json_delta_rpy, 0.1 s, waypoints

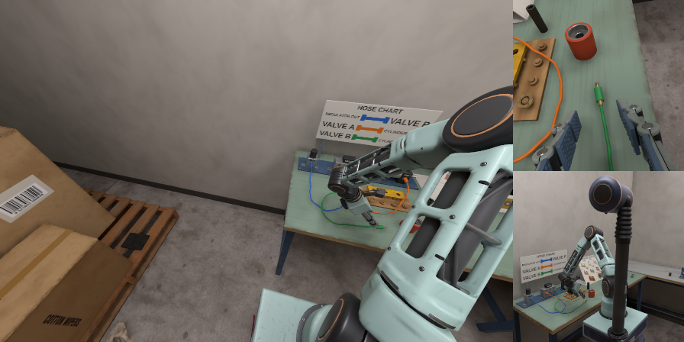R 470 -207 93, 13 -67 -73, -98 -20 1, 50. Base. Head 14 45. Camera -1 155 717, 69 17 -70, 25 -97 0

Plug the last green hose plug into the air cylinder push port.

{"arm": {"position": {"x": 1.9, "y": -10.8, "z": -9.4}, "rotation": {"roll": 0.0, "pitch": 0.3, "yaw": 0.3}, "grip": 0.32}, "base": {"forward": -0.1, "left": 0.3, "turn_left": 0.0}, "head": {"pan": -0.1, "tilt": 0.0}}
